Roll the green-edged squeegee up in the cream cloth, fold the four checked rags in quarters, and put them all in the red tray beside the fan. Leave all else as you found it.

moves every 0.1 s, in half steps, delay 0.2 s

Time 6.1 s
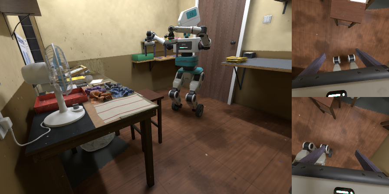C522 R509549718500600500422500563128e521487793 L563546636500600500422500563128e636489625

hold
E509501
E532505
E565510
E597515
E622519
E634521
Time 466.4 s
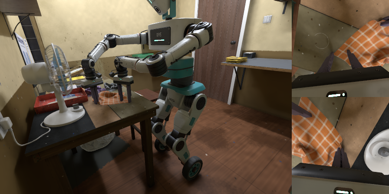C522 R408596466501600501432501427003e431498530 L458595467500600500412500547056e509528411

L500506500
hold
L500508500
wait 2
R505498504495500496500
R509488504491500490500
R512484502486504486500
R518486503486508482500 L500506500500500500500
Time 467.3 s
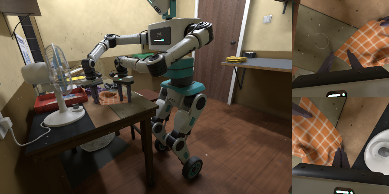C522 R409596467502600500432501427003e431497531 L458595467500600500412500547056e509528411

R522490504485512477500
R522492504487514478500
R515496501492508486500
hold
R500500500
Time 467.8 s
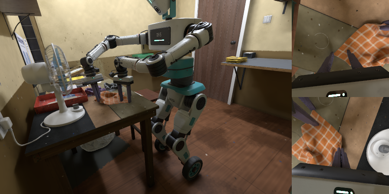C522 R414592468518597486426504432003e430500541 L458595467500600500412500547056e509528412

hold
hold
hold
L500506500500500500495
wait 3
L500506500500500500495
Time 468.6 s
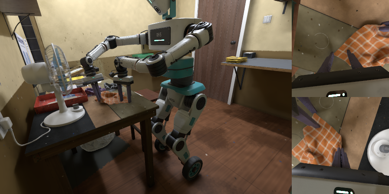C522 R414592468520597485426504433003e430500542 L458595467500600500412500547051e509528412

hold
L501504498500500500495
hold
L500504500500500500495
hold
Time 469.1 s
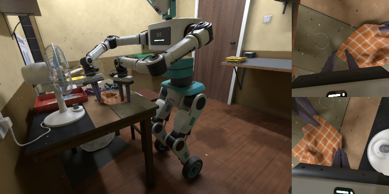C522 R414592468520597485426504433003e430500542 L458595467500600500412500547041e509528411

L500506500500500500495
hold
L500504500500500500495
hold
L500506500500500500495
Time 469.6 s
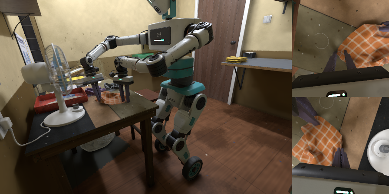C522 R414592468519597485426504433003e430500542 L458595467500600500412500547027e509528411

hold
L501504498500500500495
hold
L500504500500500500495
hold
